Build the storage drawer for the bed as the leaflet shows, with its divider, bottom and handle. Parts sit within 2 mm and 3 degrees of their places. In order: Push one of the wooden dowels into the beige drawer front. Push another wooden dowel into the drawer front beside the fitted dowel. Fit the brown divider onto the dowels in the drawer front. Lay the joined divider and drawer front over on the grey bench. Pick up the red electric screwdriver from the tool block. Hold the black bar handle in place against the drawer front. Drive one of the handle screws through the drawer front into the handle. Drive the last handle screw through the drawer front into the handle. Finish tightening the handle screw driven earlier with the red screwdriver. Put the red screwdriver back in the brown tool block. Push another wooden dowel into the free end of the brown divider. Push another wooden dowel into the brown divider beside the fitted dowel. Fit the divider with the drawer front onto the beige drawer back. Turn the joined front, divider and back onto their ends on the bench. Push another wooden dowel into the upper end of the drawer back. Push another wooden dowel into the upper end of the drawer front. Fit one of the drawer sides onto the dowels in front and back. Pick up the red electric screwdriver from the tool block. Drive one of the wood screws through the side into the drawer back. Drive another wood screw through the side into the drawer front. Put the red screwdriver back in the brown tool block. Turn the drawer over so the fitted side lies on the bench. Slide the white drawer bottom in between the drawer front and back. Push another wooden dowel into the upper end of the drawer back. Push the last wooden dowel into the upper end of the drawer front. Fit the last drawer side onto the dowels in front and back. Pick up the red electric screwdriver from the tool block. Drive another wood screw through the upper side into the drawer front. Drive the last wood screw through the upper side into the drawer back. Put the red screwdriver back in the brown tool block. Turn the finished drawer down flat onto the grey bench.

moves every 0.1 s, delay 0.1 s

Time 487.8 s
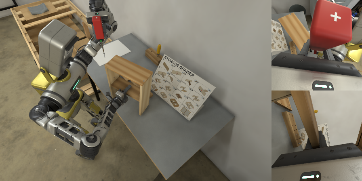C553 R490704413555500583500400500015e448673304 L453621428511571431401500484042e454643502

L510500484
L509500485
L507501488
L505501491
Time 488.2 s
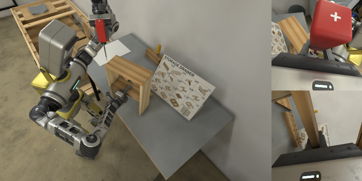C553 R490704413555500583500400500015e448673304 L457621422511572431401499484042e458642499

L502501495
L501501498
hold
hold
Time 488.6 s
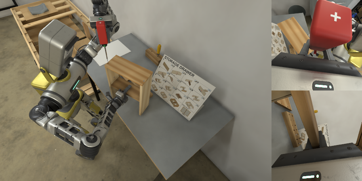C553 R490704413555500583500400500015e448673304 L458622421511571431401499484042e458642499

hold
L499499500
L499500500
L499500499499500499500
L499501499
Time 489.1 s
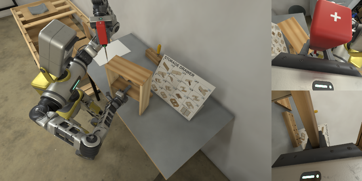C553 R490704413555500583500400500015e448673304 L457622420511571431401500484042e458642499

L500501499
L500502500e497500503
hold
hold
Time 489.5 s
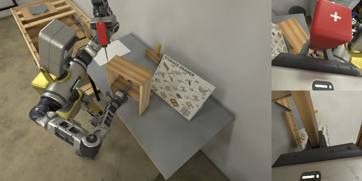C553 R490704413555500583500400500015e448673304 L457623420511571430401500484042e457643500

L499500500
hold
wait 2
L500500500
L500502500
